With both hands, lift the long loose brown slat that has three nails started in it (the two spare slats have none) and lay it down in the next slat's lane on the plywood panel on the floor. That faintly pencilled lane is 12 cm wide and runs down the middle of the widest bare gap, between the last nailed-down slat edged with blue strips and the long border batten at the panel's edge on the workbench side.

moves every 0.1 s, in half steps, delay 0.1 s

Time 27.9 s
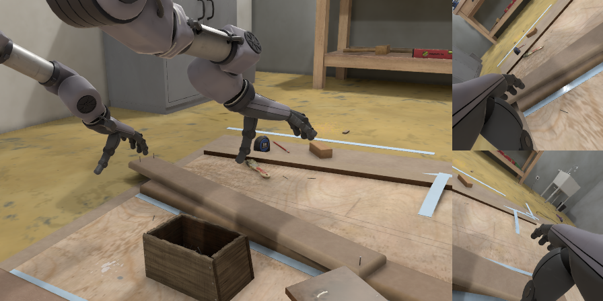C518 R523573464519598505585481549096t515471614i528623612m505624614r482623611l458614594e463494381 L431595514489599512446504416096t515530614i528378613m505377614r482377611l457383592e373494449

R444548422477474488500t500509505i500498501m500498500 L412498473513500514500t500501500m500501501
R441548419477474488500t500516509i500494503m500496502 L409498472513500514500i500499500
R440548417477474488500t500513507i500494503m500497502 L408498468513500514500
R441548419476474489500 L408498468512500512500
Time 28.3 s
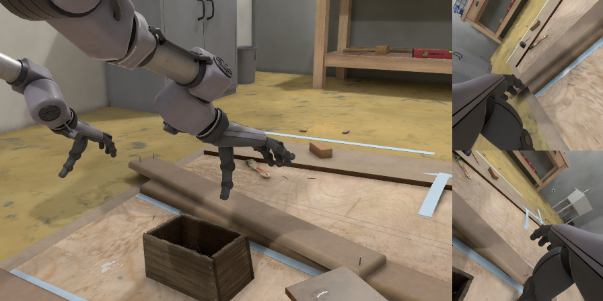C518 R509585444530595492569484570096t515483621i527618615m505620615r482623611l458614594e452491370 L408594507478595523445507417096t515528615i528378614m505378615r482378611l457383592e359491435

R449544428478478490500t500489495i500498503m500497504r501493505l501497503 L421498473509500511500
R462532447484482494500i500502500m500500501r500496503l500501500 L440498482508500509500
R478518470490490498500t500486493i501505497m500504498r500501499l499503497 L468498492505500507500
R496506491495496498500 L492498497
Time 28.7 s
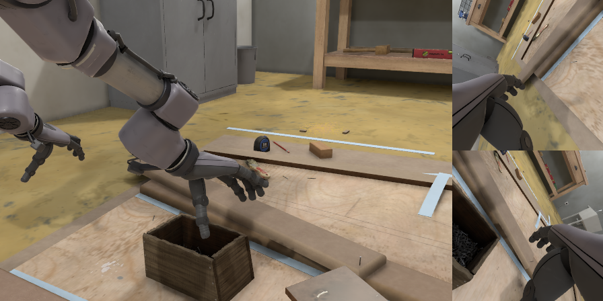C518 R499593430537591485556491582096t515477618i527617617m505618618r483618614l458612596e446489366 L392593502472591529444509418096t515529615i528378614m505378615r482378611l457383592e353489429

Ri500503498
L501500502
hold
B503501499
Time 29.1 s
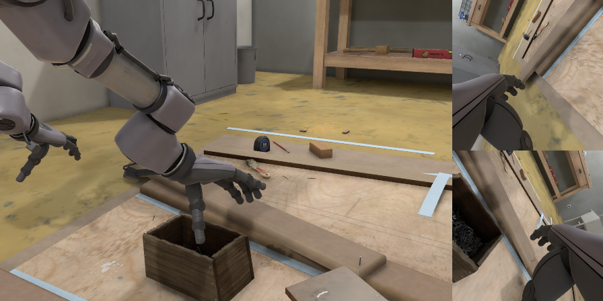C518 R499593430538591484556491583096t515475617i528621614m505622615r482622611l457615594e446489366 L392593502471591529444509418096t515529615i528378614m505378615r482378611l457383592e353488429

B510503496
B521505491
B531507486
B541509483
